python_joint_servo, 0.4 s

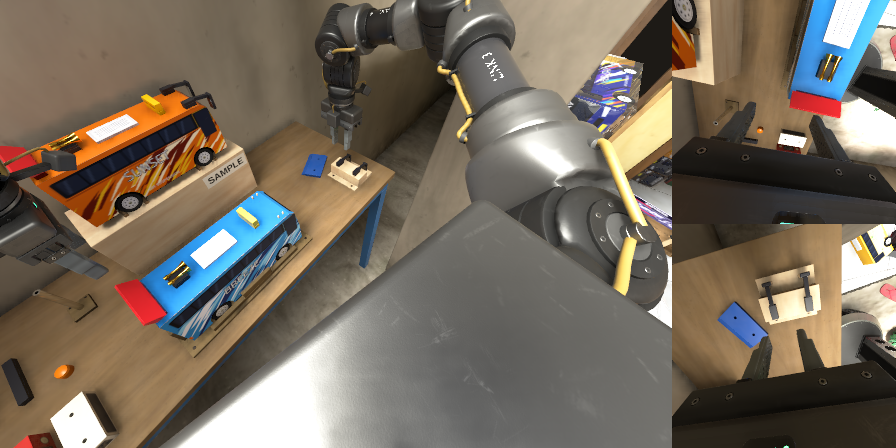R joints 107 39 -129 71 -68 21 18, 599 -439 148, -1 0 -100, -97 -24 1, 36. L joints 123 22 -116 108 -68 25 -82, 500 170 272, 0 0 -100, -97 -24 0, 76. Torso joints 726. Base. Camera 107 -43 630, 45 -34 -83, -61 -79 0
right.servo_j([1.861, 0.674, -2.244, 1.240, -1.185, 0.371, 0.318])
right.gripper.move(0.036)
left.servo_j([2.146, 0.382, -2.030, 1.892, -1.182, 0.430, -1.428])
left.gripper.move(0.076)
torso.move(0.726)
base.move(0.000, 0.000, 0.000)

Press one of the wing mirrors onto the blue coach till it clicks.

right.servo_j([1.711, 0.635, -2.216, 1.062, -1.125, 0.361, 0.229])
left.servo_j([2.144, 0.382, -2.030, 1.893, -1.181, 0.428, -1.427])
torso.move(0.727)
